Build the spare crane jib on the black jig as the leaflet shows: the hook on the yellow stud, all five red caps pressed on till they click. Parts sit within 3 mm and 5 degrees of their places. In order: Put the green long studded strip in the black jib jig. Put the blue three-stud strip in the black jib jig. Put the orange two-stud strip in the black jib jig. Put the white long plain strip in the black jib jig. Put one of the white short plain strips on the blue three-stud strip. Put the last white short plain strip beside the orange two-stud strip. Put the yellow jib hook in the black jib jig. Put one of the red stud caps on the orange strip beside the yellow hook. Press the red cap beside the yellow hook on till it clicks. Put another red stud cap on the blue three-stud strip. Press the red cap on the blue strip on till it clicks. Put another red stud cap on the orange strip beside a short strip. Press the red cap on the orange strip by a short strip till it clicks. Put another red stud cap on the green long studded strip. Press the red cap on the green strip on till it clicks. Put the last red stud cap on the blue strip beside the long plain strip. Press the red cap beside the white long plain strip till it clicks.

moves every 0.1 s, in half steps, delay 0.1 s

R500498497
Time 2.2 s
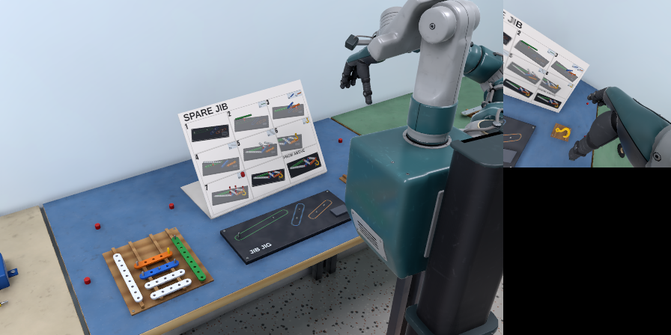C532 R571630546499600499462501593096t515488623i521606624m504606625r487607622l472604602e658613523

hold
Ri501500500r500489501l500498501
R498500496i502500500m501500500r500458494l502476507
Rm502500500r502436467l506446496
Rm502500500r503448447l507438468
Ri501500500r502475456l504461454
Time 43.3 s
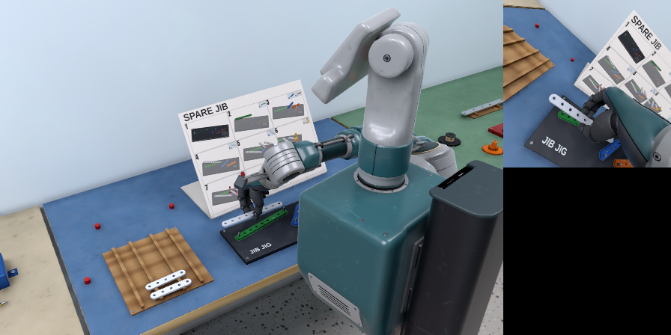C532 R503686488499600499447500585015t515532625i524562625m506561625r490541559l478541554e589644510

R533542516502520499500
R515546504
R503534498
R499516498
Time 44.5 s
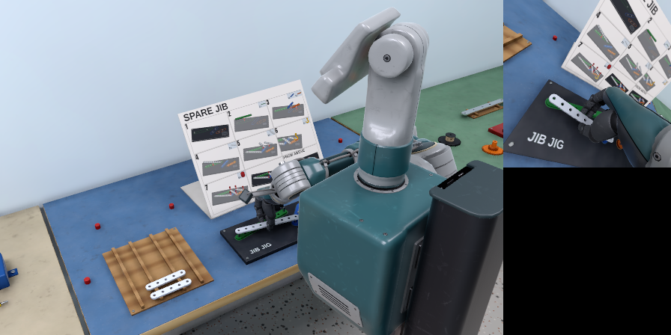C532 R511697492501600502462499593015t515532625i524562625m506561625r490541559l478541554e593650508

hold
hold
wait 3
R502500496
hold
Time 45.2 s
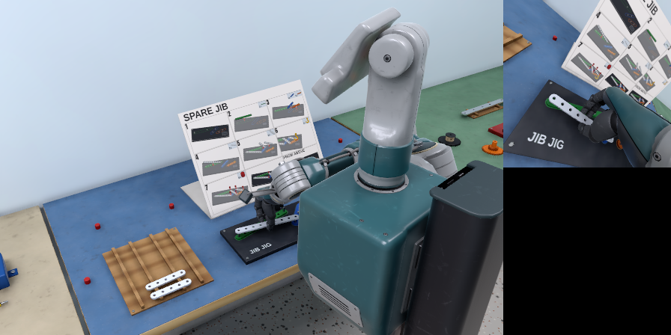C532 R511697492501600502462499593015t515532625i524562625m506561625r490541559l478541554e593649508

R500500497
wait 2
R498506497
R498514497
hold
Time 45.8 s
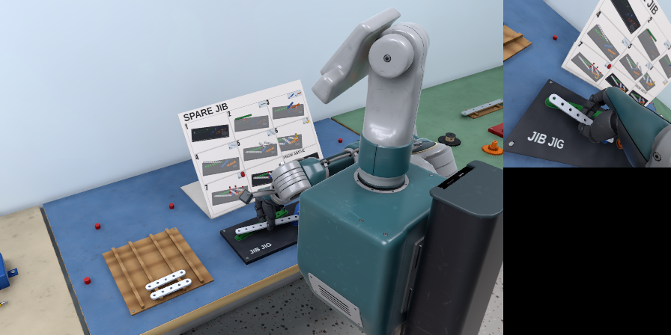C532 R511699492501600501462499593015t515532625i524562625m506561625r490541559l478541554e593650508

R499502498
hold
hold
hold
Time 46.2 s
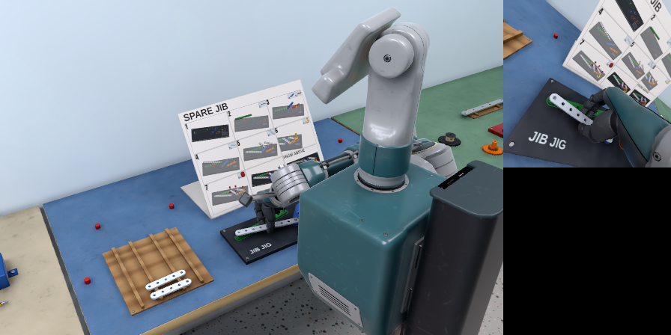C532 R511699492501600502462499593015t515532625i524562625m506562625r490541559l478541554e593650508

hold
hold
R499498498
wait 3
R500494497
R500488497
R500486497
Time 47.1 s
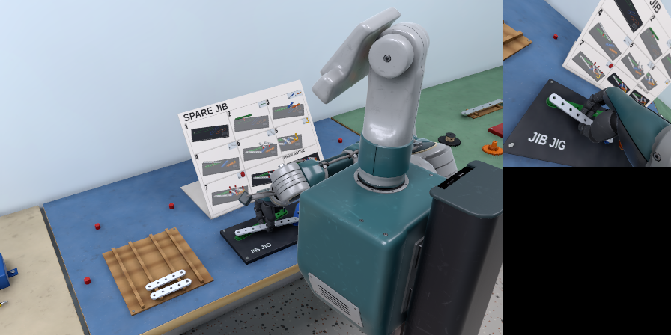C532 R511698492501600502462499593015t515532625i524562625m506562625r490541559l478541554e593649508

R500488497
hold
hold
hold
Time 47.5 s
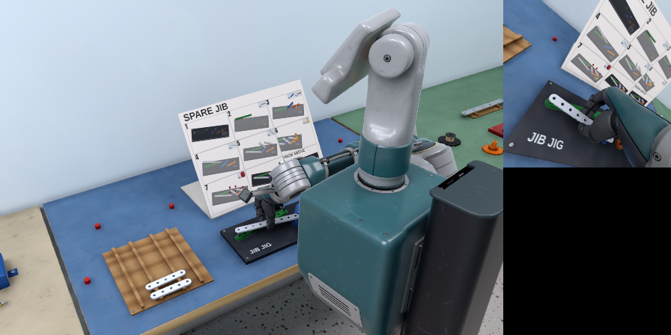C532 R511697492501600502462499593015t515532625i524562625m506562625r490541559l478541554e593649508

R500504497
R502508496
R502510496
R500510497
R499506498
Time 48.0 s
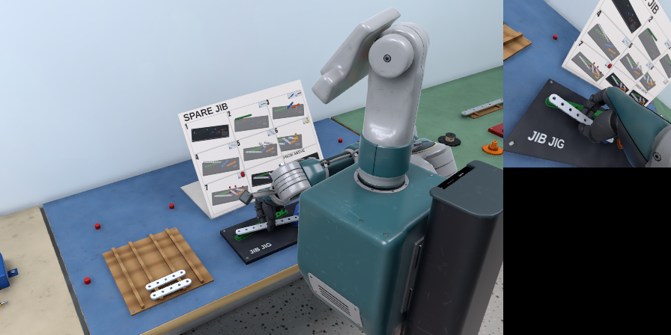C532 R511698492501600501462499593015t515532625i524562625m506562625r490541559l478541554e593650508

hold
R499500496
hold
hold
hold
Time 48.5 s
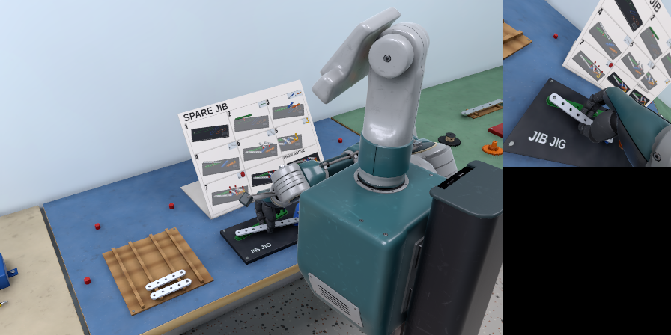C532 R511699492501600502462499593015t515532625i524562625m506562625r490541559l478541554e593650508

Rt500503499i500499500m500498499
Rt500499500i500499500m500499500
Ri500501500m500501500
Rt500498500i500502500m500502500
Rt500498500i500503500m500503500
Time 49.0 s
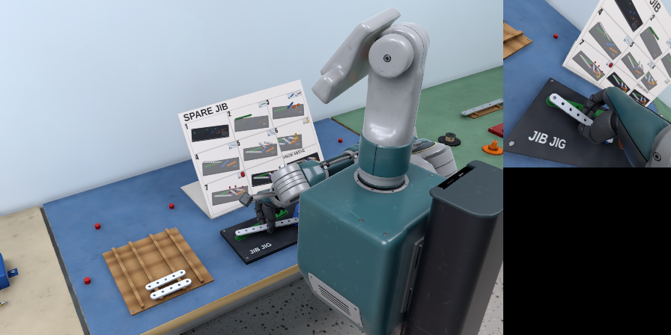C532 R511699492501600502462499593017t515531625i524563625m506563626r490541559l478541554e593650508

Rt500497500i500503500m500503500
Rt500496500i500503500m500504500r500500501l500500501
Ri500501500m500502500r500500503l500499503
Ri500501500r500500504l501498503
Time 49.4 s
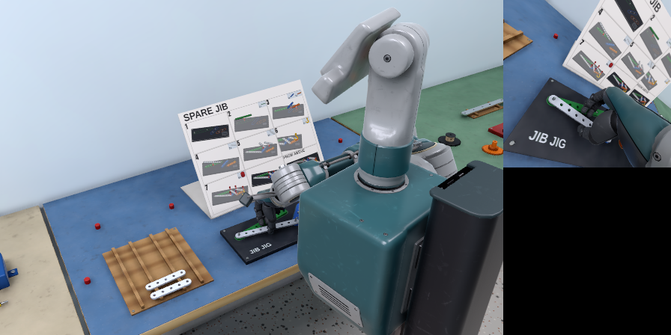C532 R511699492501600502462499593024t515527625i524567625m506567626r490541560l478541554e593650508

Rl501499503
Rr500500502l501499502
Rr500500502l500500502
Rr500500502l500500502
hold
Rr500499501
R500486497t500503499i500499500m500498499
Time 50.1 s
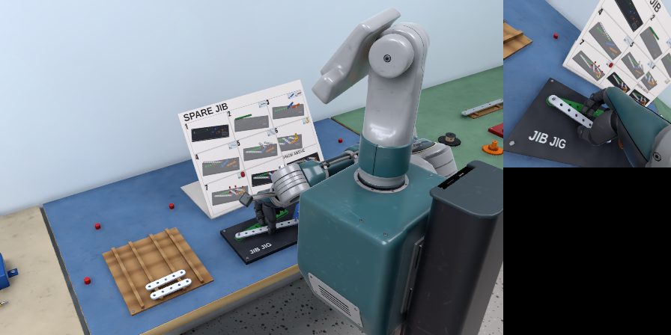C532 R511699492501600502462499593026t515526625i524567625m506567626r490541565l479539559e593650508

R500462497t501507499i499497500m500496499r500500499l500500498
R490444490t500502500i500499500m500499500r500500501l501500500
R474440477500498500500t500505499i500498499m500498499r500500499l500500499e458480510
R449452460500496500500t500498500i501500500m500501500r500500501l500500501e427490508
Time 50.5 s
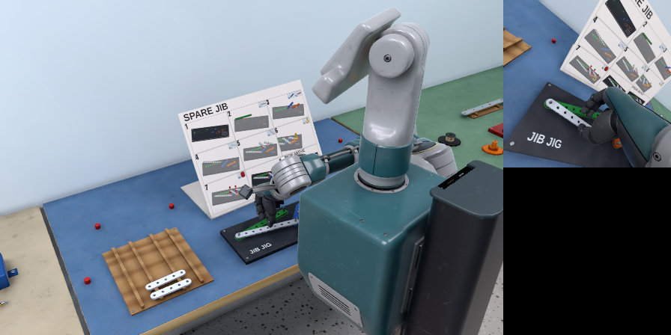C532 R510693491501600502462499593019t515531624i523565625m506564625r490540565l479539558e592648508

R428476443500494500500e400508498
R415494433499492498500t500497501i500501501m500501501e383504490
R410498429500492500500e378472491
R409498430498492501500e380448487
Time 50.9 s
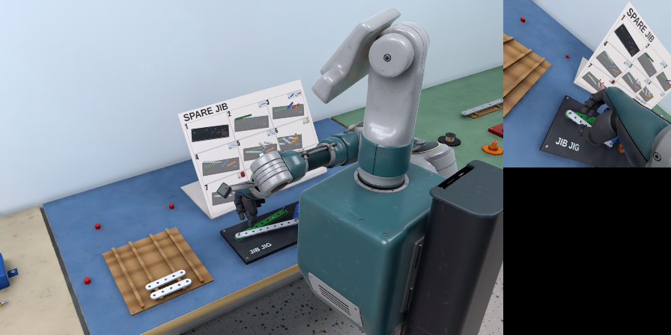C532 R496686480501600501458500591021t515529624i524565625m506565625r490540566l479539559e571648508

R409498430498492501500e384438479
R410500429498492501500e391450467
R410498429501492502500e400476456
R411498431500492500500e408494447
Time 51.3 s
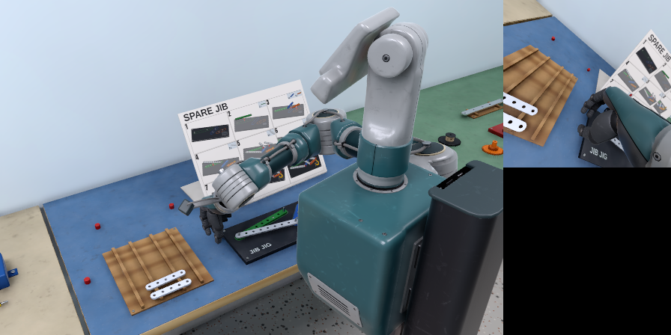C532 R477686466501600500453500588022t515529625i524566626m506565625r490540566l479539559e546636504

R410500429498492501500e418504443
R418508436500492503500e431510444
R432520445500492503500e443510447
R453532462
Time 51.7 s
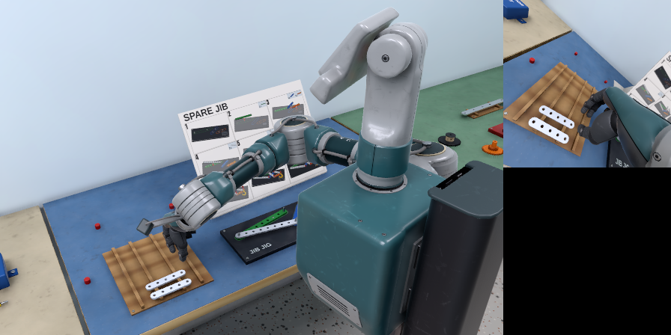C532 R458687451501600500448500586022t515529625i524566626m506565625r490540566l479539559e527636491

R476540480
R494536495
hold
hold
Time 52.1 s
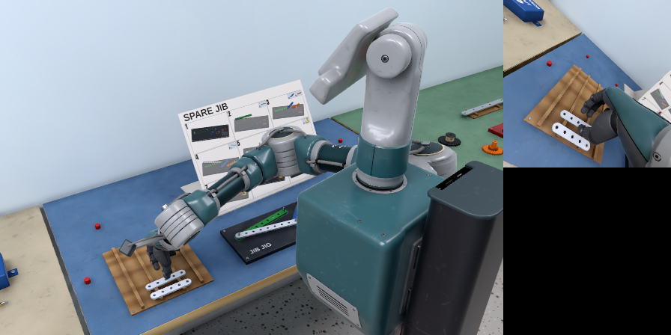C532 R451694446500600500447500585022t515529625i524566626m506565625r490540566l479539559e522640486

R500498497
hold
R502508499500498500500
R506522501
R507530503
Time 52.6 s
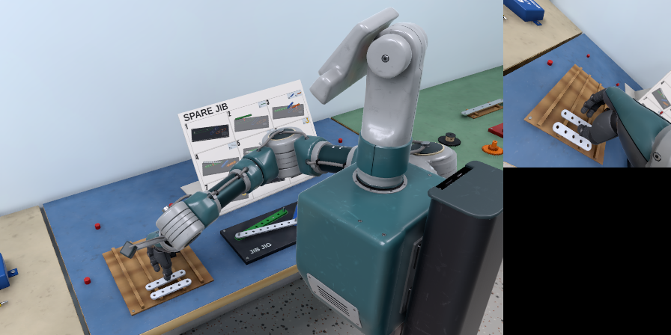C532 R451695446500600500446500584022t515529625i524566626m506565625r490540566l479539559e523641486

R506530501
R502522499
hold
hold
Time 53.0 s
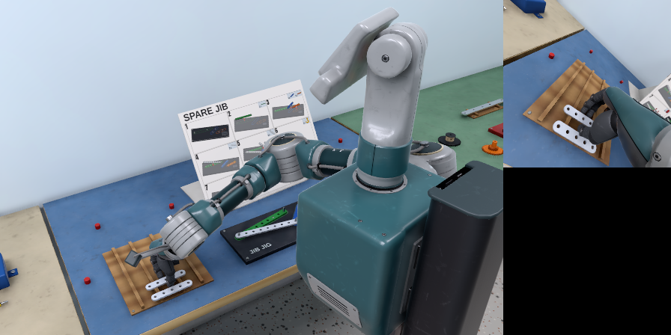C532 R452701447500600500446500584022t515529625i524566626m506565625r490540566l479539559e524644486

hold
hold
R502500499
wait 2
R502500499t500506500i500494500m500495500
hold
Ri500493500m500494500
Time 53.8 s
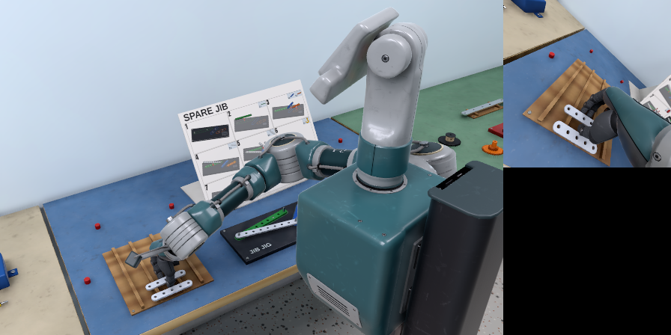C532 R452702447500600500446500584017t515531625i524563626m506563626r490540566l479539559e524644486

Rt500502499i500498499m500499499
Rt501507497i499496498m500497498r500500498l500500499
Ri499497498r500500497l501500497
Rt501508498
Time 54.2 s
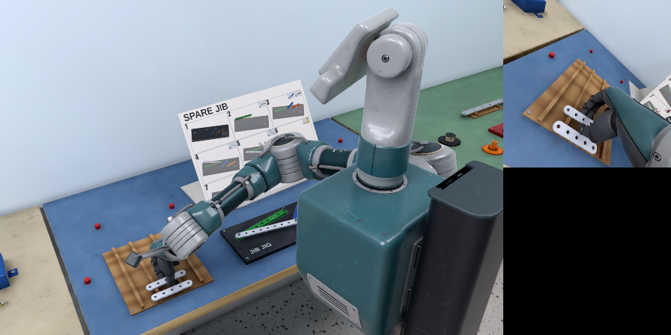C532 R452702447500600500446500584015t515532624i524561625m507561625r490540565l478539559e524644486

Rr500500497
Rr500500497l500501498
hold
hold
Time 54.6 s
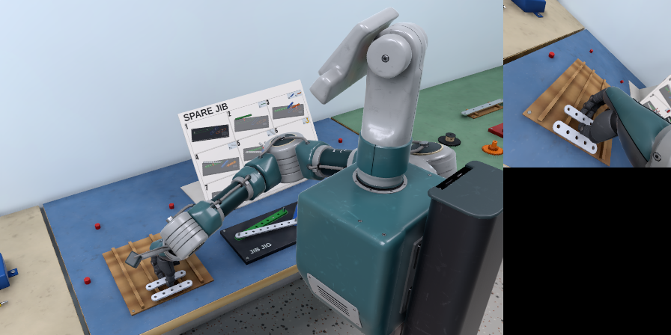C532 R452702447500600500446500584015t515532624i524561625m507561625r490540561l479540556e524644486

R502474499i499496499r500501498l500501498
R502450499e496468508
R508432504500502500500
R522430514500506500500
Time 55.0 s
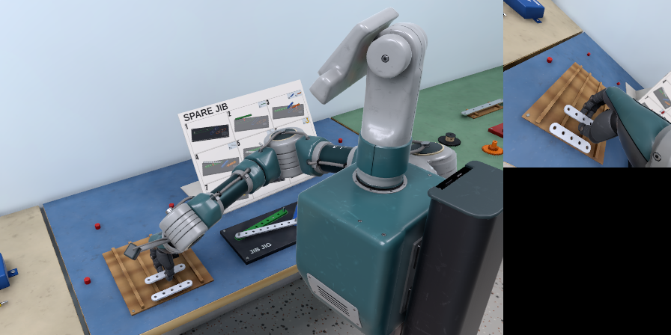C532 R453695447500600500446500584015t515532624i524561625m507561625r490541559l479541553e523641487

R546448531500514500500
R568472550500520500500e543474543
R582490560500524500500e557452555
R588498565500524500500e563446554
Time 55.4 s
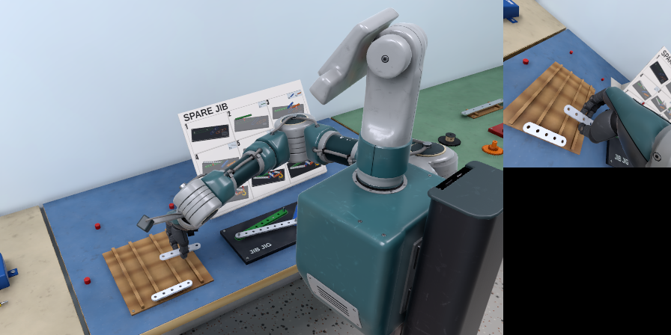C532 R463686455499600500456500590015t515532624i524561625m507561625r490541559l479541553e529635493

R590500564499526498500e568440550
R590500564500526497500e565432542
R588500565502526499500e572454539
R588500565499526498500
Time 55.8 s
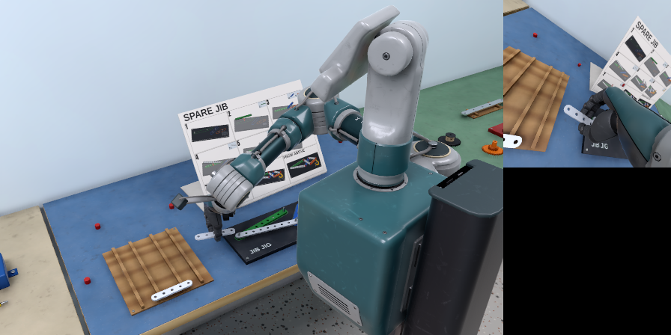C532 R482686470499600500473500596015t515532624i524561625m507561625r490541559l479541553e543622504

R590498564499526498500e586464532
R590500564502526499500e587464526
R587498563502526499500e594480522
R587500563499524498500e602498516
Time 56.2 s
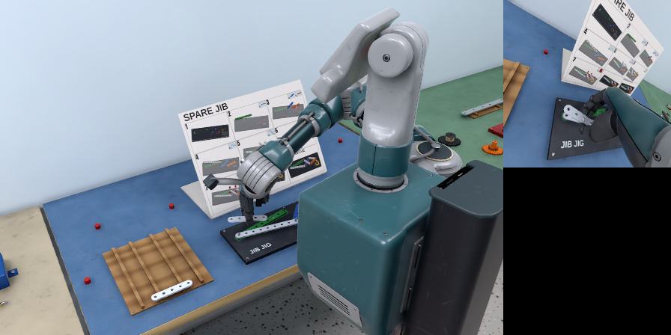C532 R502686484499600500492500600015t515532624i524561625m507561625r490541559l479541553e561616511

R588500565499524498500e605496509
R590500564502526499500
R587500563502526499500
R583504559502524499500
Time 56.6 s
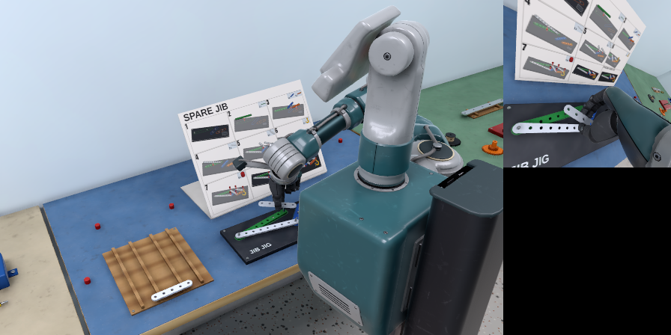C532 R521686499499600500511500599015t515532624i524561625m507561625r490541559l479541553e584615513

R565520547500518500500
R544540530500512500500e545516490
R520548515500508497500e514512500
R505542504
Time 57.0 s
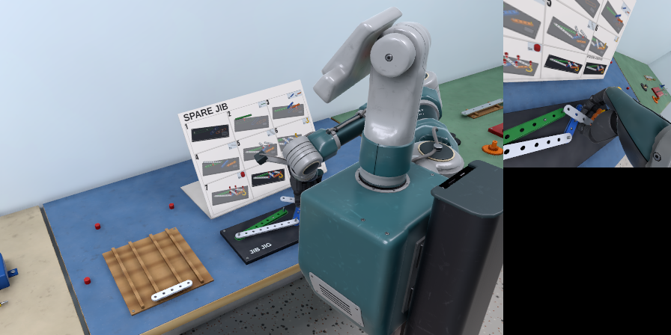C532 R533692508499600499523501597015t515532624i524561625m507561625r490541559l479541553e601618511

R500524497
hold
R500498497
hold
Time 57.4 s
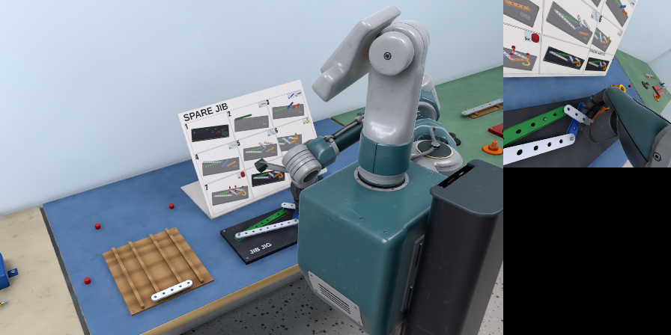C532 R533696508500600499524500597015t515532624i524561625m507561625r490541559l479541553e600620512

hold
hold
hold
R498498497
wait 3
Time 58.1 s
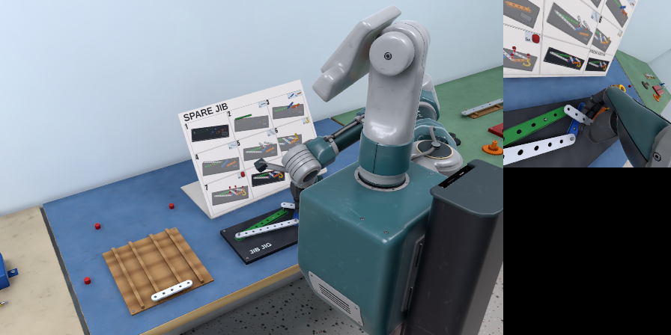C532 R533696508500600500524500597015t515532624i524561625m507561625r490541559l479541553e600620512

R499504498
R498510501501498502500
R498508501
hold
hold
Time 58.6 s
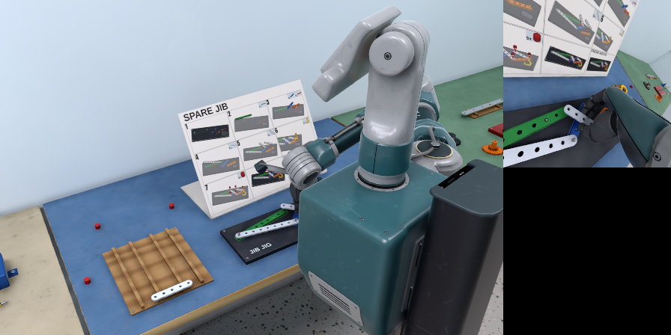C532 R533697509499600500523500597015t515532624i524561625m507561625r490541559l479541553e600620512

R498506497
R498510497
R500508497
hold
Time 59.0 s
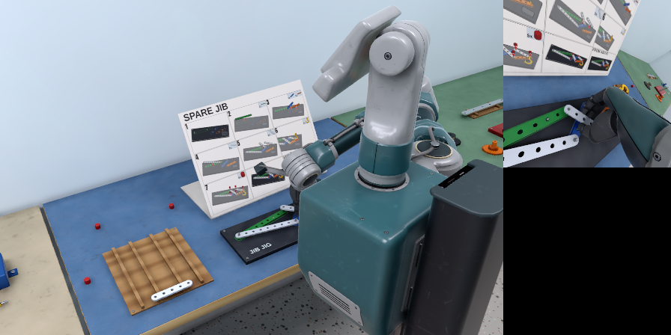C532 R533699509500600500523500597015t515532624i524561625m507561625r490541559l479541553e599621512

hold
hold
Rt500503500i500498500m500498500
Rt500499500i500499500m500499500
Ri500501500m500501500
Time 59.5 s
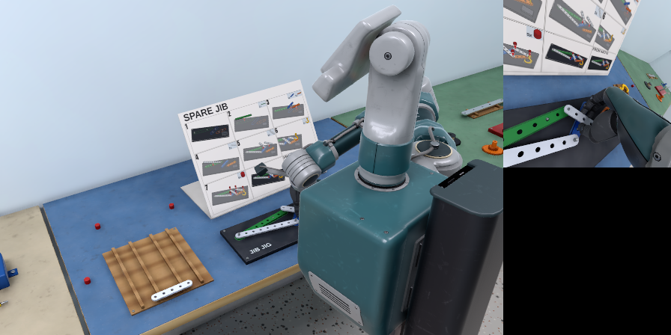C532 R533699509499600500523500597015t515532625i524562626m507562626r490541559l479541553e599621512

Rt500499500i500502500m500502500
Rt500498500i500503500m500503500
Rt500497500i500503500m500503500
Rt500496500i500504500m500503500r500500502l500500501
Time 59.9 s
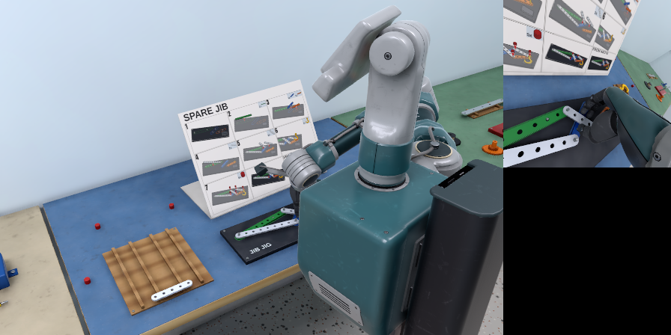C532 R533699509499600500523500597020t515530625i524564626m507564626r490541559l479541553e599621512

Rr500500503
Rr500500504l500499502
hold
Rl500500502
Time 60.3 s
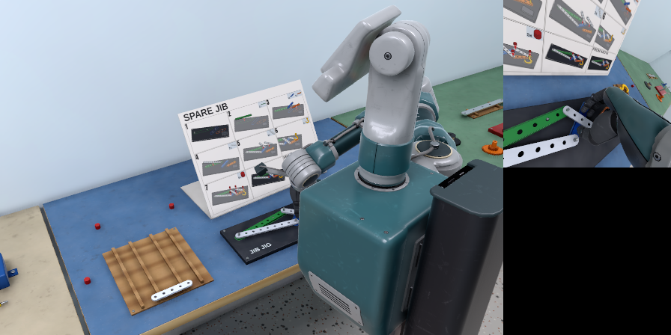C532 R533699509499600500523500597026t515527625i524567626m507566626r491541562l478540555e599621512

Rr499500502l500500502
hold
Rr500500502l500500502
Rm499501500
R499486498t500502500i500498500m499499500r500499501l501499502
R500464497r500499501
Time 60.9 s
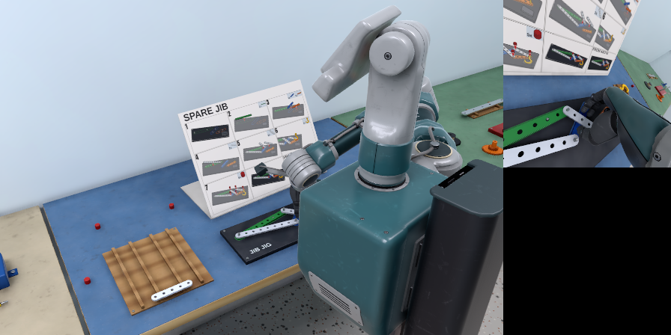C532 R533699509500600500523500597026t515526625i524568626m506567626r490541565l478540558e599621512

R493446490500498500500
R482438478500496500500
R463448462500490500500e465472506
R439472442499482498500
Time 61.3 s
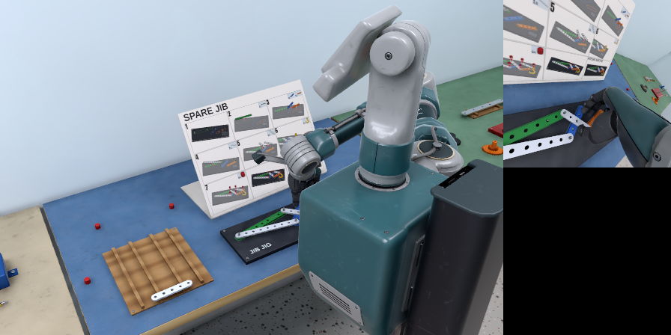C532 R530688506499600500521500598023t515528625i524566626m506566626r490540566l479539559e600618512

R426490430500478497500
R419498425500478500500e395498504
R419498425500476500500
R421500424500476500500
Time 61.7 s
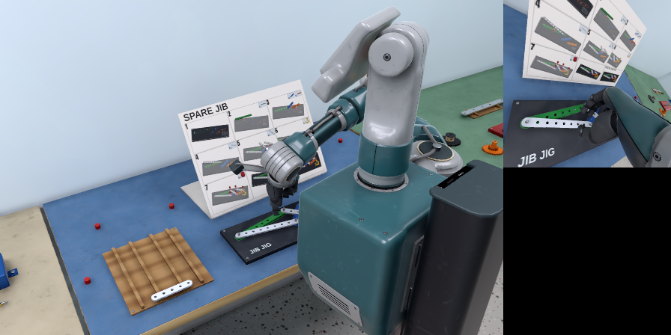C532 R512685490500600500503500600023t515528625i524566626m506566626r490540566l479539559e574615513

R421500424500476500500
R419500425500476500500e399500476
R419500425500476500500
R418498423500476500500
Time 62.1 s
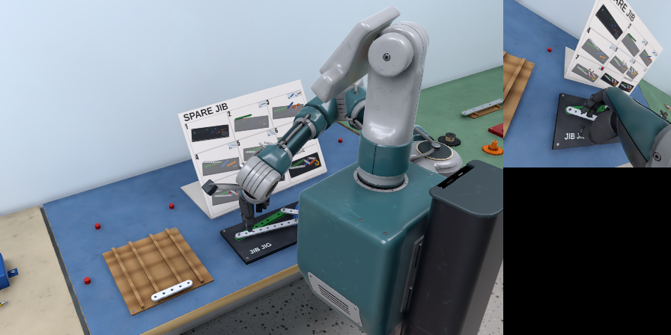C532 R497686476500600500487500599023t515528625i524566626m506566626r490540566l479539559e557616510

R418498423498476501500
R419500425500478503500e421504458
R421500426501476502500e422498452
R419498425500476500500e427500449
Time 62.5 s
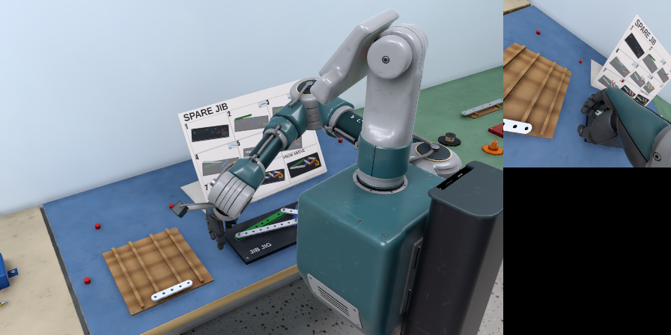C532 R480686460500600500470500595023t515528625i524566626m506566626r490540566l479539559e538617501

R418498423500476500500e433502447
R421502424500476500500
R428508433501480502500e449534453
R445526446500484503500e467566464
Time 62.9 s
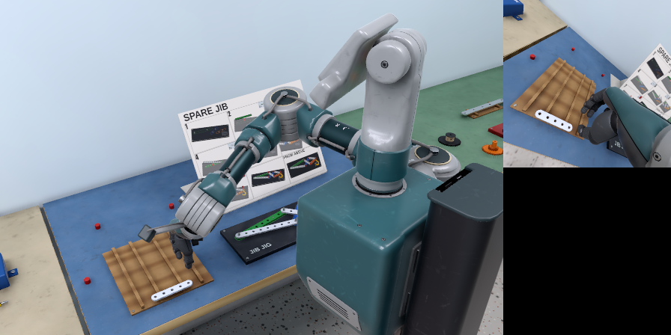C532 R463686444501600500454500589023t515528625i524566626m506566626r490540566l479539559e523618489

R466542466498488501500e487582478
R487546485e498572487
R498538497e504552495
R502518499e504528499
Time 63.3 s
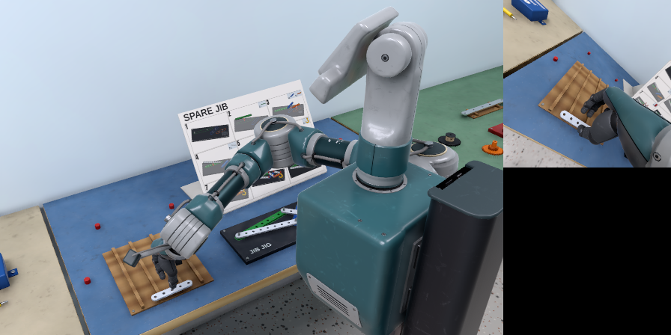C532 R456694438501600500448501585023t515528625i524566626m506566626r490540566l479539559e518632483

hold
hold
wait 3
R503500500
hold
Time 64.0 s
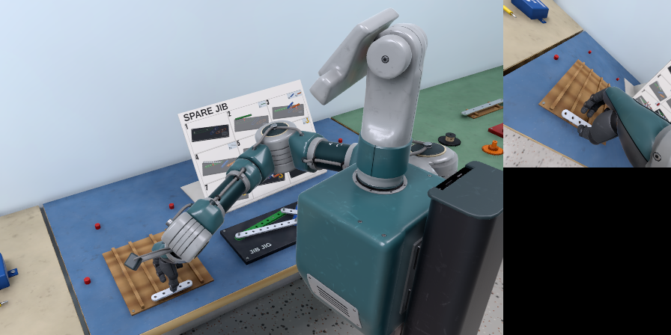C532 R456695438500600500448501585023t515528625i524566626m506566626r490540566l479539559e519635483

hold
R502500499
hold
R502502499
R500514497e502520496
R500526497e508544494
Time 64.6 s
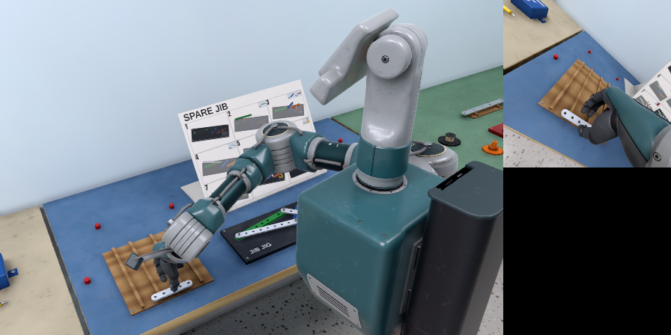C532 R456695438500600500448500585023t515528625i524566626m506566626r490540566l479539559e519635483

R502530499e511548495
R503526500503502500500e508538494
R502516499e502518496
hold
